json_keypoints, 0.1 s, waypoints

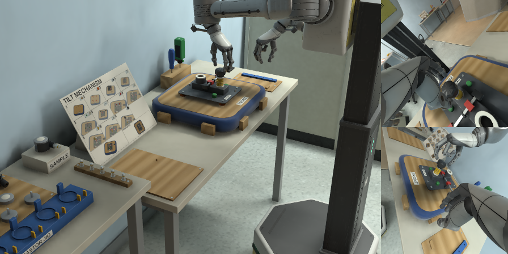R 404 -258 180, 0 1 -100, 76 65 1, 26, tips 15 29 134, 26 72 136, 7 72 135, -11 43 71. L 523 -22 208, 0 0 -100, 93 -37 0, 60, tips 12 -12 133, 26 -89 135, 7 -88 135, -11 -43 71. Base. Camera -458 1999 1116, 43 -77 -48, -87 -49 0
{"right": {"points": [403.6, -258.6, 299.6, 386.4, -272.6, 179.5, 421.3, -242.9, 179.7], "thumb": [15.1, 29.5, 134.5], "index": [25.8, 71.6, 135.6], "middle": [6.7, 71.5, 135.3], "ring": [-10.8, 43.3, 71.4]}, "left": {"points": [522.7, -22.1, 327.9, 560.1, -36.3, 207.9, 485.5, -7.0, 207.9], "thumb": [12.4, -12.4, 133.3], "index": [25.9, -89.1, 135.2], "middle": [6.7, -88.5, 134.9], "ring": [-11.1, -43.1, 70.8]}, "base": [0.0, 0.0, 0.000]}

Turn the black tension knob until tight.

{"right": {"points": [403.5, -258.3, 299.6, 385.9, -272.6, 179.5, 421.6, -242.9, 179.7], "thumb": [15.4, 28.9, 133.9], "index": [25.8, 71.7, 135.7], "ring": [-10.7, 43.3, 71.5]}, "left": {"points": [523.4, -21.5, 338.3, 560.2, -35.5, 218.2, 486.1, -6.8, 218.4], "thumb": [11.9, -12.3, 133.3], "index": [25.9, -89.8, 135.2], "middle": [6.6, -88.4, 134.9], "ring": [-11.1, -43.0, 70.1]}, "base": [0.0, -0.1, 0.000]}
